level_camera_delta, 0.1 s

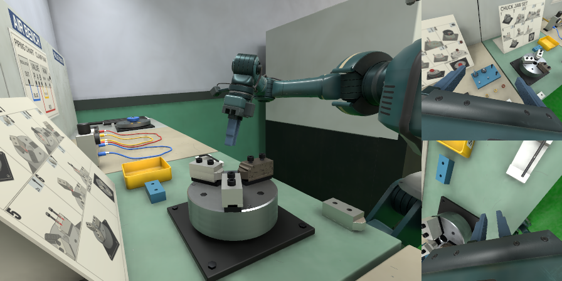R 47 152 600, -24 96 -12, 38 20 90, 21. L 220 -55 73, -79 60 8, 20 13 97, 110. Base. Camera 263, -1 24 97, 100 6 0

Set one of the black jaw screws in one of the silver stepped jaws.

R514479446510472494500 L500500500500500500500 B500500500
